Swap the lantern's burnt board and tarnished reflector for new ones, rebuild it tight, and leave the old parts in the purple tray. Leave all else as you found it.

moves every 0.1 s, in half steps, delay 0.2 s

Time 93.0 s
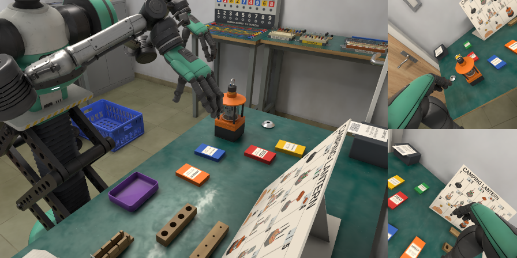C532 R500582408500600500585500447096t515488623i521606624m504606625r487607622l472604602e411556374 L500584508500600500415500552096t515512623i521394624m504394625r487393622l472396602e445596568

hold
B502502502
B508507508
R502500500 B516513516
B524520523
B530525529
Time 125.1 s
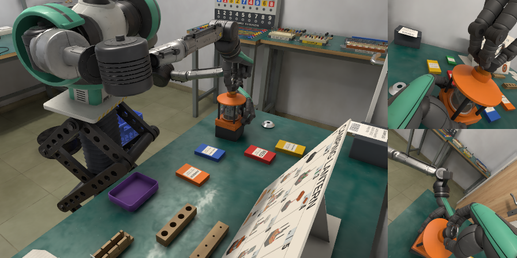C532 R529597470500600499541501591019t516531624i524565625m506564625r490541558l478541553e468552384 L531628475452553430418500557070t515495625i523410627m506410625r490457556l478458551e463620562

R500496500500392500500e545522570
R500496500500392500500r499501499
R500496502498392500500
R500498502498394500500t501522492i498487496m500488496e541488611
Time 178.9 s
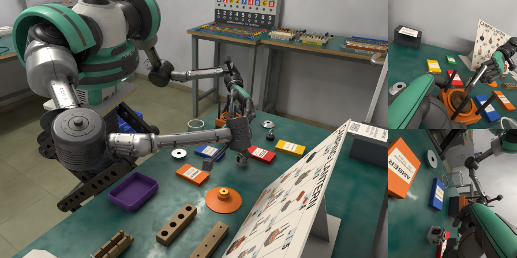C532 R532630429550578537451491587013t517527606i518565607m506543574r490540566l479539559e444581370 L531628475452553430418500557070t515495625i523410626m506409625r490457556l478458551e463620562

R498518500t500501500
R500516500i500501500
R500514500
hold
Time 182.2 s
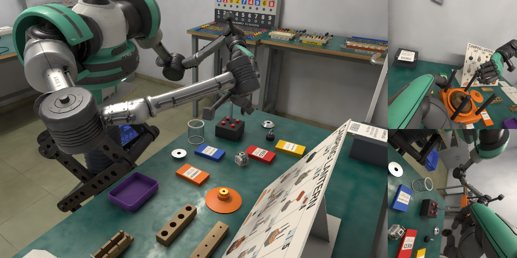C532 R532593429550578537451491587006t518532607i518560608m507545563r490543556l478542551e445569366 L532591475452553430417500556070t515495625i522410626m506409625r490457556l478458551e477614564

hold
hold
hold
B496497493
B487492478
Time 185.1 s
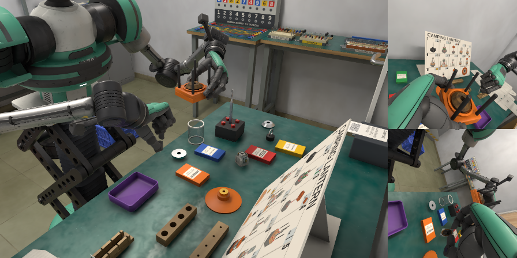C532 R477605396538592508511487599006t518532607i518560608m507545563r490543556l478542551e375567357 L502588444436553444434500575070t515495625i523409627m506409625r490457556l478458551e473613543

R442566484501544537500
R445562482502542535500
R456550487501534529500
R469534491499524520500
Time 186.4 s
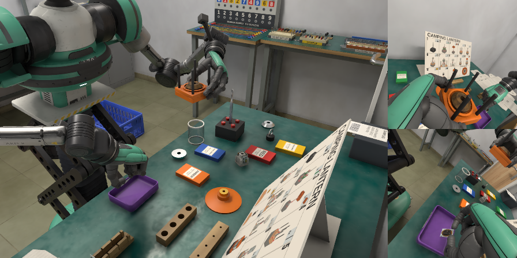C532 R457627390500600499558500581006t517532607i518560608m507545563r490543556l478542551e364565358 L502588444436553444434500575070t515495625i523409627m506409625r490457556l478458551e473613543

R500534500 Lt502475498m499512499
R498524500t500504498i501494497
R498512500t500501499i500498499
Rt500499500i500501500
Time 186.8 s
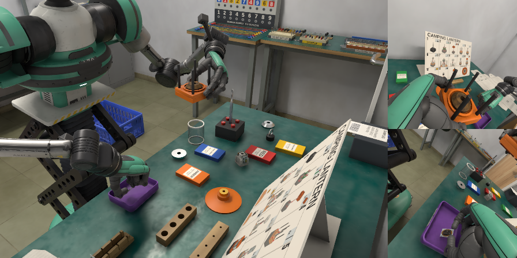C532 R457636391500600500558500582006t517532607i518560608m507545563r490543556l478542551e366569358 L502588444436553444434500575070t515495625i523409627m506409625r490457556l478458551e473613543

R500500500t500498500i500502500
Rt500497500i500502500
Rt500495500i499506500m500499504r500498504l500499503
Rt500497500m500499506
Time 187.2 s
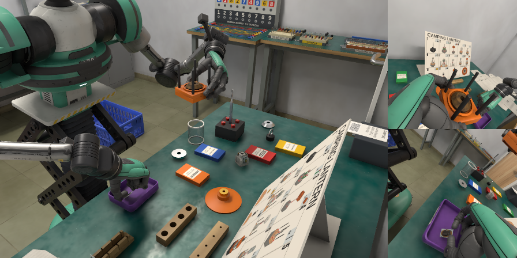C532 R457637391500600499558501582007t517531607i518561608m507545563r490543556l478542551e366569358 L502588444436553444434500575070t515495625i523409627m506409625r490457556l478458551e473613543

Rm500500506r500498507l501498506
Rm500500506l500499503
Rm500500505r500500504
Rr500500502l500500502
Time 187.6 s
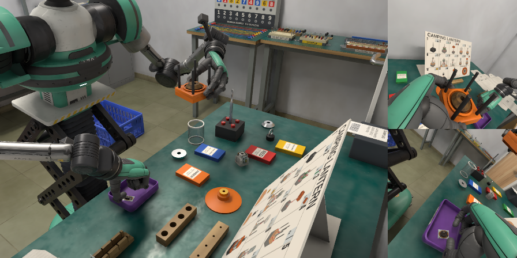C532 R457637391500600499558501582014t517527607i517567608m507544569r490541562l479540556e366569358 L502588444436553444434500575070t515495625i523409627m506409625r490457556l478458551e473613543

Rm500500502r500500502
hold
R500496502l501500502 L497500497500500498500
R500472500 L485508484506502491500
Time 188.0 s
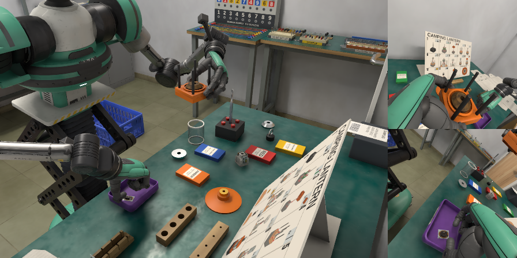C532 R457637391500600499558500582014t517527607i517567608m507544574r490541565l478539558e366569358 L502588444436553444434500575070t515495625i523409627m506409625r490457556l478458551e473613543

R499450494500502498500t500503500i500497500 L471516466512506482500
R492450463t500502499i500498499 L460524453516508475500
R486466429502502499500t501504498i501496498m500500498r500500499l500500499 L453526446517508471500
R482486403505504497500t500502500i500497500m499500500r500500501l500499500 L452528443519508472500
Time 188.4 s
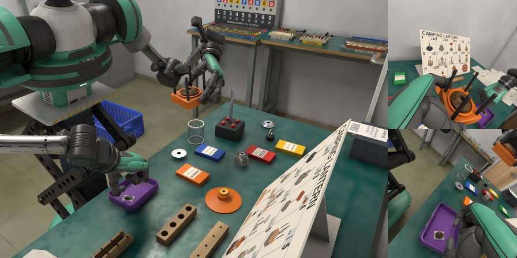C532 R457629388501600499559500581011t517529606i517565608m507544574r490541566l479539559e363566358 L497591438441564451437501577070t515495625i523409627m506409625r490457556l478458551e476611541

R482498395505504497500t501500500i500498500r500499500e485488501 L450528443519508472500
R481502391503504497500t500499501i500499501m500500501r500500501l500500501 L452530443520508470500
R483502391503504497500i500499500 L452530443520508470500
R481502392505506497500t500503499i501496498m500500499r500500499l500501499 L452530445520508470500
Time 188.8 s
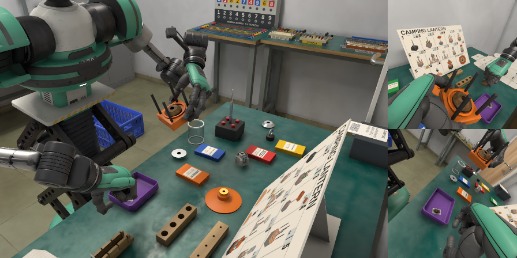C532 R453628367503600503561496579008t518530606i518563608m506543574r490540566l479539560e359564358 L487599426454582465442503581070t515495625i523409627m506409625r490457556l478458551e481609532

R482502397t500501500i500500499m500500501r499500500l501500500 L450530443519508472500
R486502414502504499500t500501500i500501500r499500500 L450530443519510472500
R490502440r500500501 L450530443519510472500
R495500468500502498500 L450532445518508469500
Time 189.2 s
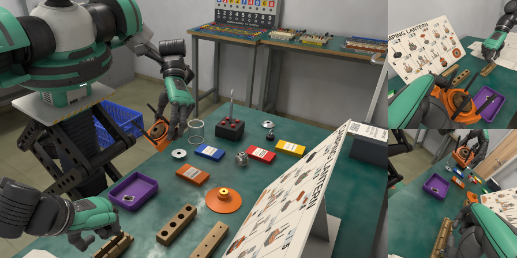C532 R449628346505600506563492577007t518531606i518562607m506543574r490540566l479539560e362566358 L477606415471594480448502586070t515495625i523409627m506409625r490457556l478458551e484607517

R498500491 L450530445517508471500
L458526453516508475500t500475498
L468520463513506480500
L482510481507504489500
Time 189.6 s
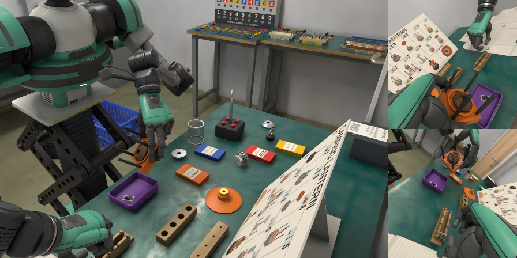C532 R449628341506600506564491577007t518532606i518563607m506543574r490540566l479539560e363566358 L468612405489599493453501589070t515495625i523409627m506409625r490457556l478458551e484605505

L493502494
hold
hold
R501514504500498502500 L498506500505498489500
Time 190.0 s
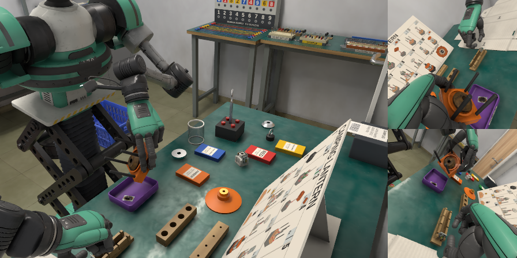C532 R449629342506600506564491577007t518532606i518563607m506543574r490540566l479539560e363566358 L465614401496600498456500590070t515495625i523409627m506409625r490457556l478458551e483602497

R500528508 L496516499510498476500
R501532506 L494520499513500470500
R497528503 L496520499515500471500
R500522502 L496518499515500473500
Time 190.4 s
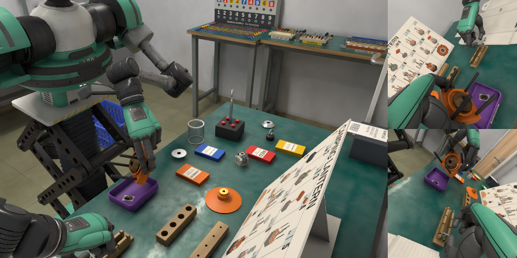C532 R449633343505600506563492577007t518532606i518563607m506543574r490540567l479539560e364567358 L465617401509599504455500589070t515495625i523409627m506409625r490457556l478458551e482601494

R500518500t500502500i500498500 L496516499513500472500
R500510500t500505500i500496500 L494510499513500472500
Ri500496500 L496504499513500472500
Rt500501500i501496500 L494502499515500473500
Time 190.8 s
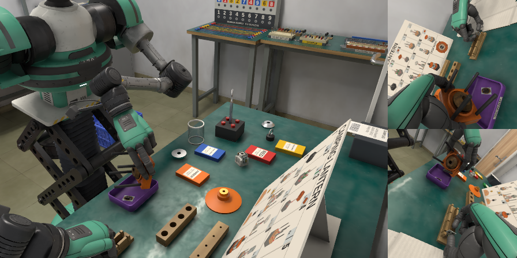C532 R449637343505600506563492577004t518534606i518561607m506543574r490540567l479539560e364569358 L465620401530594514455501589070t515495625i523409627m506409625r490457556l478458551e481598488

Rt500497500i501496501 L494500499515500471500e497466462
Rt500497500i500495501 L496502499515500471500e502454459
Ri500495500 L498500500513500472500e501456463
Rt500501500i500499499 L498500500508500483500
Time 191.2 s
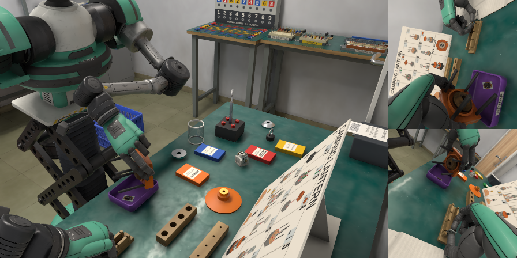C532 R448637343505600506563492577002t518533606i519556608m506543574r490540567l479539560e364569358 L465620401547585523455500589070t515495625i523409627m506409625r490457556l478458551e480594482

Rt500504499i500497498m500500499r500500498l500500499
Rt500502500i500497500m499500500r500500499l500500499
Rt500505500m499500500l499500500
Rt500502499i500499499
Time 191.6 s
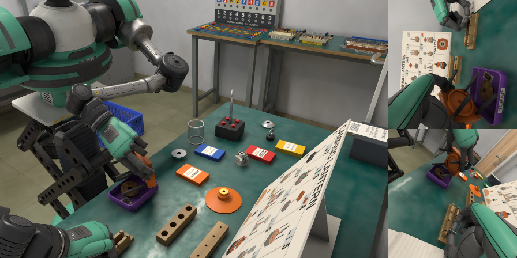C532 R448637343505600506563492577000t517534606i519553608m506543574r490540565l479539559e364569358 L465620401555579527455501589070t515495625i523409627m506409625r490457556l478458551e480588477

Rt501504497i501497497m501500498r500500499l500500499
Rt501506496i501495496m501500497r500500497l501501497
Rm500500497
Rt501507497i501494497m500500497r500500497l501501497
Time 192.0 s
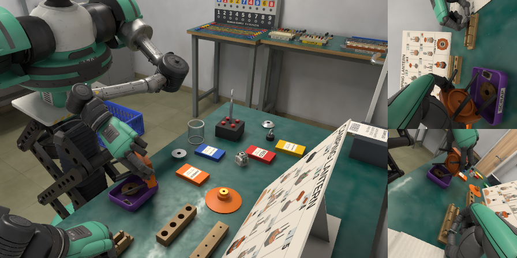C532 R448637343505600506563492577000t518535606i519552607m506543573r490540565l478539559e364569358 L465620401555579527455500589070t515495625i523409627m506409625r490457556l478458551e480588477

Rm500500497r500500497
R501498502m500500497l501501498
Rm500500497r500500497l500500498
hold
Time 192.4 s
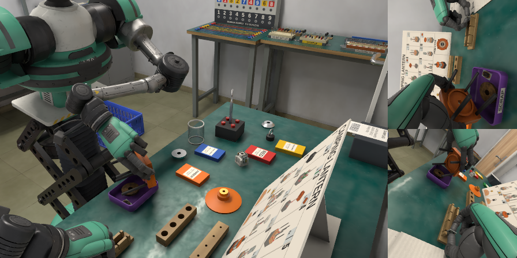C532 R448637343505600506563492577000t518534607i519552608m506543568r490540561l479540555e364569358 L465620401555579527455500589070t515495625i523409627m506409625r490457556l478458551e480588477

Rm500500497r500501497l500500498
hold
hold
R500482502m500501498r500501499l500501499 L501490502493500513500e516488510
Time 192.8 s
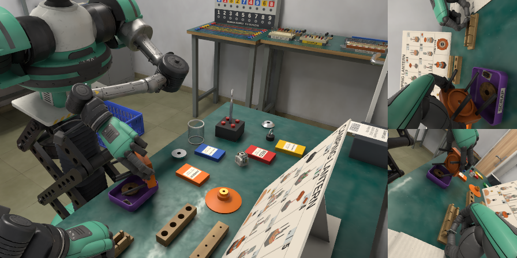C532 R448637343505600506563492577000t518534607i519552608m507543565r490541557l479540552e364569358 L465620401555579527455500589070t515495625i523409627m506409625r490457556l478458551e480588477

R500468502 L503480503487500528500e532484522
R501456502e492480498 L505474505483500535500e531494532
R501454502t501508496m500501499r499501499 L504476507483500535500
R500438500 L508474510484500531500
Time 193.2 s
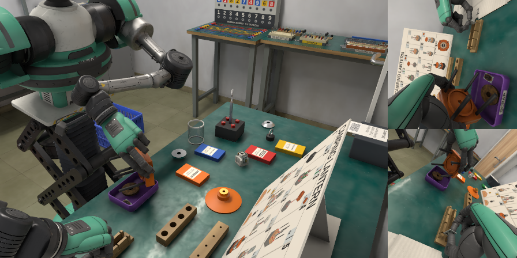C532 R449633343505600506563492577000t518534607i519552608m507544563r490542557l478541552e363568358 L465618401544587522455500589070t515495625i523409627m506409625r490457556l478458551e483586479

R498432500 L510476519485498527500
R498434500 L515472541485496527500
R500448500 L523468565485496527500
R501468502 L532466582483494529500
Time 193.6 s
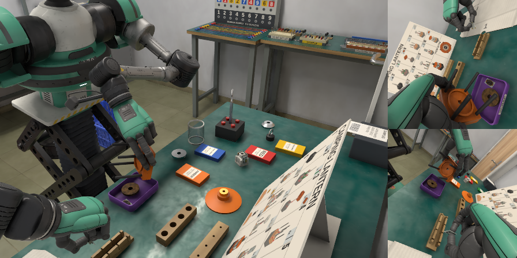C532 R448618343505600506563492577000t518534607i519552608m507545562r490542556l478542551e361563358 L466613405521597510454501589070t515495625i523409627m506409625r490457556l478458551e490590492

L534466589480492530500
L532464588482492531500e518512622
L532464588482494531500e509504626
L532466588482494533500e499500631
